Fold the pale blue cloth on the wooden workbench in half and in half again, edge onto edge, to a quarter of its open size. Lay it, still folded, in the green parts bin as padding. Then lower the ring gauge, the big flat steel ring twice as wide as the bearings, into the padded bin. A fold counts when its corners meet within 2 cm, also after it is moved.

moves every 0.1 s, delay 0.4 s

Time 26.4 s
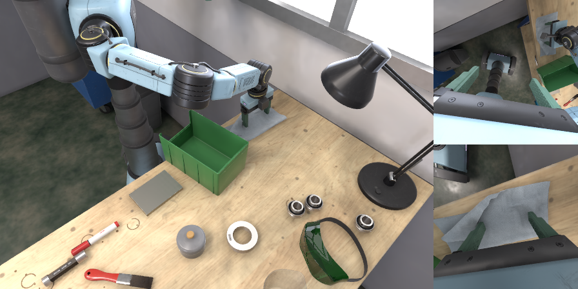C549 R536698453509599507580489558092e484618398 L491605503501600500515500401110e456564567

R485495500
R484494501
R483494502e495493494
R481494505
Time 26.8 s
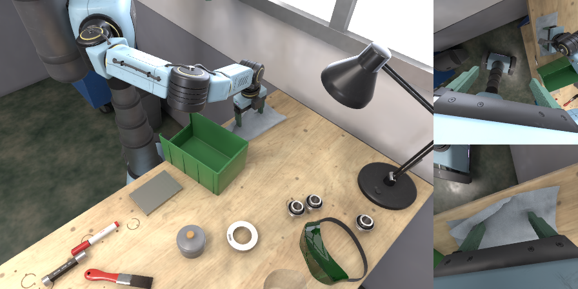C549 R530698453509599507580489559092e482617395 L491605503501600500515500401110e456564567

R480493508
R483489508499500501500
R489486506499500502500
R506485499498500503500
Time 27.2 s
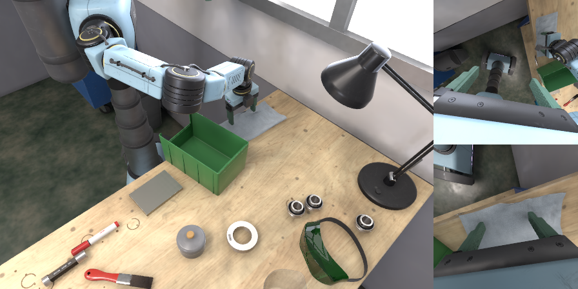C549 R523695453509599507580489559092e479615391 L491605503501600500515500401110e456564567

R522485490497500504500
R535491482497500504500
R539497478498500504500
R533500480498500503500
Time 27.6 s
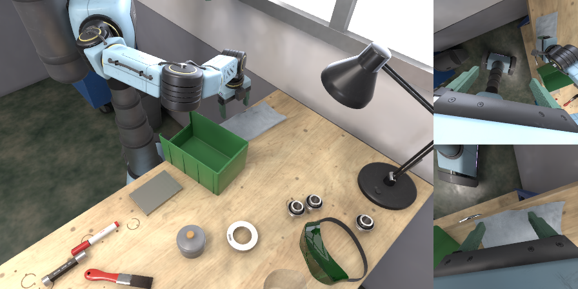C549 R516690456507600506580491559092e479613390 L491605503501600500515500401110e456564567

R524500486
R513500493499500500500
hold
R500500500
